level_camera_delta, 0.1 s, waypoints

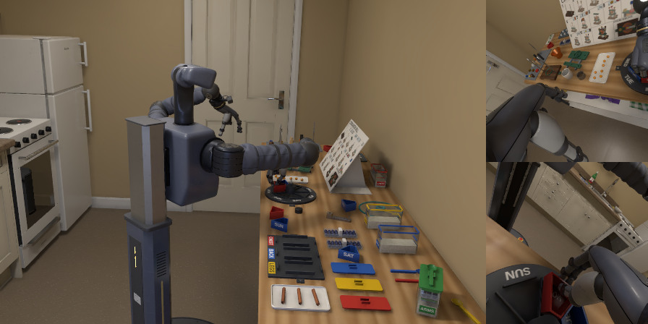R 161 693 1931, -16 99 0, -99 -16 -2, 0, tips 15 39 124, 24 53 125, 7 52 125, -10 43 56, -22 42 51. L -45 490 2056, 0 100 0, -72 0 -69, 96, tips 15 12 123, 23 -106 124, 6 -106 125, -10 -40 66, -21 -39 60. Base. Camera 744, 1 29 96, 100 -3 0

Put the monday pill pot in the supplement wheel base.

R498510500499500490501t500513495i499495498m499493496r501499501l501499501 L501499500500500500500t500500500i499500500m500500500r500500500l500500500 B500500500
